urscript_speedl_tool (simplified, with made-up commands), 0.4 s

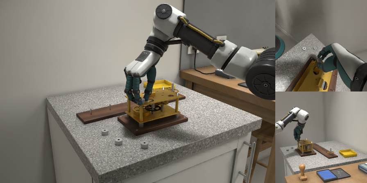R 14 252 672, 0 100 0, -77 0 -63, 16, tips 13 31 124, 25 63 126, 5 62 125, -10 43 56, -22 42 51. Base. Camera 1227, 0 32 95, 100 0 0

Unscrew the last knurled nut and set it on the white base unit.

speedl(in_tool([0.001, -0.001, -0.002, 0.00, 0.00, 2.01]), a=5)
rq_move(199)
set_thumb([0.000, 0.000, 0.000])
set_index([-0.001, 0.002, 0.000])
set_middle([0.000, 0.003, 0.000])
set_ring([0.000, 0.000, 0.000])
set_little([0.000, 0.000, 0.000])
set_base([0.000, 0.000, 0.000])
